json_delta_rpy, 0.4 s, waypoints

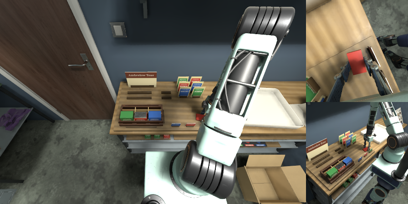R 381 -217 841, 0 0 -100, -98 22 0, 49. Base. Head 0 55. Camera -8 135 1581, 57 0 -82, 0 -100 0

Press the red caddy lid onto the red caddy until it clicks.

{"arm": {"position": {"x": 0.1, "y": 1.9, "z": 5.0}, "rotation": {"roll": -0.1, "pitch": 0.0, "yaw": 0.8}, "grip": 0.29}, "base": {"forward": 0.0, "left": 0.2, "turn_left": 0.0}}
